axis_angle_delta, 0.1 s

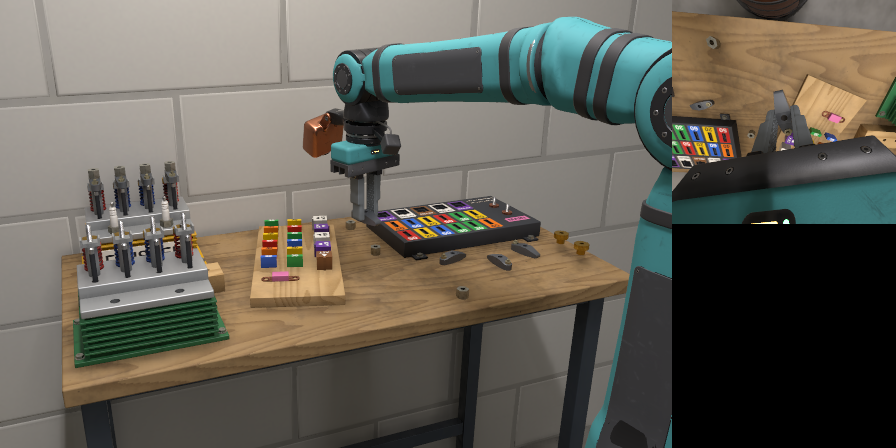R 577 43 152, -1 -1 -100, -15 99 -1, 20. Base. Camera -335 613 531, 82 -46 -35, -49 -87 0

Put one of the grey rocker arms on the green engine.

position: 1.3 8.0 1.9; rotation: 0.02 0.00 1.00 29.5; gripper: 0.0
base: 0.0 0.0 0.0
